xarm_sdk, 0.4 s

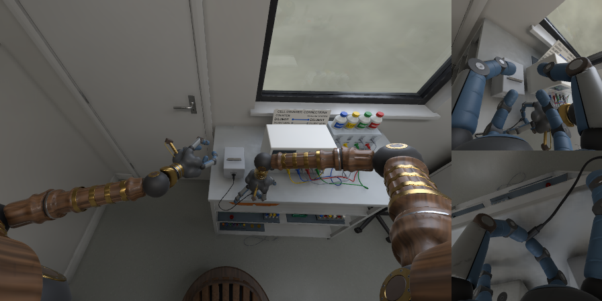R 570 -162 847, 0 0 -100, 90 43 0, 4, tips 0 -12 162, 121 0 174, -1 12 162, -124 0 173. L 625 91 1133, 80 -47 -38, 36 -12 92, 56, tips 0 38 179, 38 0 179, 0 -37 179, -38 0 179. Base. Head 0 50. Camera 114 1 1755, 64 0 -77, 0 -100 0
right.set_servo_cartesian([570.5, -161.9, 847.0, 179.9, 0.3, 115.6])
right.set_gripper_position(19)
right.move_thumb(0.0, -11.8, 161.7)
right.move_index(121.5, -0.2, 173.8)
right.move_middle(-1.0, 12.2, 161.8)
right.move_ring(-124.3, -0.3, 173.4)
left.set_servo_cartesian([625.5, 90.8, 1133.1, 112.2, 4.1, 61.4])
left.set_gripper_position(242)
left.move_thumb(0.0, 37.8, 178.9)
left.move_index(38.1, 0.1, 179.2)
left.move_middle(-0.4, -37.4, 178.8)
left.move_ring(-37.8, 0.1, 178.7)
base.move(0.0, 0.0, 0.0)
head.move(0.1, 50.1)

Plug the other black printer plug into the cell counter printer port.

right.set_servo_cartesian([570.4, -162.1, 868.5, 180.0, 0.1, 115.7])
right.set_gripper_position(0)
right.move_thumb(0.0, 1.8, 150.4)
right.move_index(115.7, -0.2, 177.3)
right.move_middle(0.0, -8.8, 143.3)
right.move_ring(-118.7, -0.3, 175.8)
left.set_servo_cartesian([625.2, 90.8, 1133.3, 112.3, 4.1, 61.4])
left.move_thumb(0.0, 37.8, 179.0)
left.move_index(38.0, 0.2, 179.2)
left.move_middle(0.1, -37.7, 178.9)
left.move_ring(-37.9, 0.0, 178.6)
base.move(0.1, 0.0, 0.0)
